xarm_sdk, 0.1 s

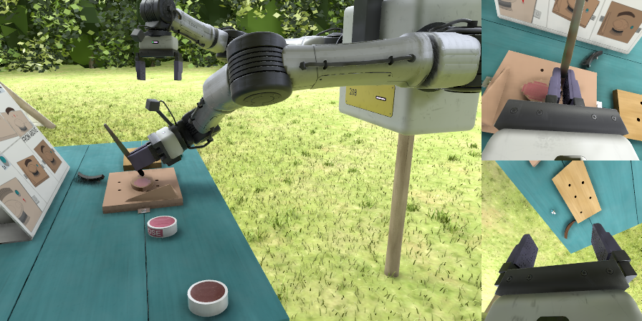R 554 -297 238, 6 13 -99, 92 -38 1, 94. L 631 -64 68, 91 11 -41, 12 -99 0, 8. Base. Camera 601 846 330, -22 -93 -29, -97 24 -1
right.set_servo_cartesian([554.5, -296.6, 237.8, 179.6, -7.9, 67.6])
right.set_gripper_position(850)
left.set_servo_cartesian([631.1, -64.3, 67.8, -179.3, -65.9, 6.0])
left.set_gripper_position(77)
base.move(0.0, 0.0, 0.0)

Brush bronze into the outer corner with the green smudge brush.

right.set_servo_cartesian([554.5, -296.7, 237.9, 179.6, -7.9, 67.6])
left.set_servo_cartesian([632.2, -75.2, 65.8, -179.5, -66.0, 6.1])
left.set_gripper_position(0)
base.move(0.0, 0.1, 0.0)
